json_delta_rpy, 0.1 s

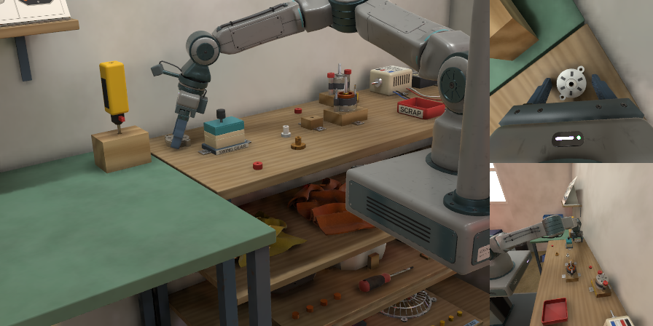R 592 394 816, 15 31 -94, 90 -43 0, 80. Camera -677 889 1252, 83 -44 -35, -48 -87 -4

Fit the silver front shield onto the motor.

{"arm": {"position": {"x": 0.1, "y": 0.2, "z": -0.5}, "grip": 0.36}}
